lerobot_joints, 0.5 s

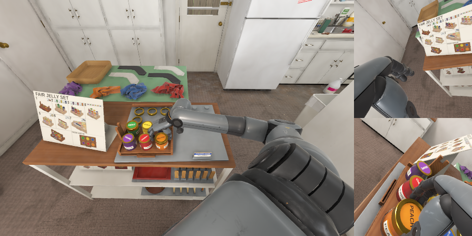R joints 11 62 -30 119 65 -53 -11, 502 -213 119, 0 0 -100, 62 78 0, 71, tips 17 3 123, 28 90 125, 6 91 125, -13 40 67. L joints -3 65 43 133 77 -103 25, 416 421 445, 0 0 -100, -100 0 0, 96, tips 17 13 122, 29 -106 123, 6 -107 125, -18 -107 121. Torso joints 736. Base. Head -35 46. Camera 116 -46 692, 57 -40 -72, -57 -82 0
{"right_j1.pos": 11.1, "right_j2.pos": 62.5, "right_j3.pos": -29.5, "right_j4.pos": 119.2, "right_j5.pos": 65.0, "right_j6.pos": -52.7, "right_j7.pos": -11.3, "right_grip.pos": 73, "right_thumb_x.pos": 17.1, "right_thumb_y.pos": 3.3, "right_thumb_z.pos": 123.4, "right_index_x.pos": 27.5, "right_index_y.pos": 90.2, "right_index_z.pos": 124.7, "right_middle_x.pos": 5.6, "right_middle_y.pos": 90.6, "right_middle_z.pos": 124.6, "right_ring_x.pos": -13.1, "right_ring_y.pos": 40.1, "right_ring_z.pos": 66.6, "left_j1.pos": -2.6, "left_j2.pos": 65.3, "left_j3.pos": 43.2, "left_j4.pos": 133.2, "left_j5.pos": 77.1, "left_j6.pos": -103.3, "left_j7.pos": 24.7, "left_grip.pos": 100, "left_thumb_x.pos": 16.8, "left_thumb_y.pos": 12.7, "left_thumb_z.pos": 122.0, "left_index_x.pos": 29.1, "left_index_y.pos": -106.0, "left_index_z.pos": 123.5, "left_middle_x.pos": 5.6, "left_middle_y.pos": -106.9, "left_middle_z.pos": 124.6, "left_ring_x.pos": -18.0, "left_ring_y.pos": -107.0, "left_ring_z.pos": 121.0, "t1.pos": 736.5, "forward.pos": 0.0, "left.pos": 0.0, "turn_left.pos": 0.0, "pan.pos": -34.7, "tilt.pos": 46.1}

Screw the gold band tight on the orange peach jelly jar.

{"right_j1.pos": 9.0, "right_j2.pos": 61.0, "right_j3.pos": -29.7, "right_j4.pos": 120.2, "right_j5.pos": 57.1, "right_j6.pos": -52.2, "right_j7.pos": -2.1, "right_grip.pos": 49, "right_thumb_x.pos": 18.9, "right_thumb_y.pos": 34.0, "right_thumb_z.pos": 120.4, "right_index_x.pos": 26.1, "right_index_y.pos": 75.8, "right_index_z.pos": 124.8, "right_middle_x.pos": 5.6, "right_middle_y.pos": 76.0, "right_middle_z.pos": 123.0, "right_ring_x.pos": -13.1, "right_ring_y.pos": 40.1, "right_ring_z.pos": 63.6, "left_j1.pos": -2.5, "left_j2.pos": 65.3, "left_j3.pos": 43.1, "left_j4.pos": 133.2, "left_j5.pos": 77.1, "left_j6.pos": -103.2, "left_j7.pos": 24.7, "left_grip.pos": 100, "left_thumb_x.pos": 16.8, "left_thumb_y.pos": 12.6, "left_thumb_z.pos": 122.0, "left_index_x.pos": 29.1, "left_index_y.pos": -106.0, "left_index_z.pos": 123.5, "left_middle_x.pos": 5.6, "left_middle_y.pos": -106.9, "left_middle_z.pos": 124.6, "left_ring_x.pos": -18.0, "left_ring_y.pos": -107.0, "left_ring_z.pos": 121.0, "t1.pos": 736.4, "forward.pos": 0.0, "left.pos": 0.0, "turn_left.pos": 0.0, "pan.pos": -34.7, "tilt.pos": 46.0}
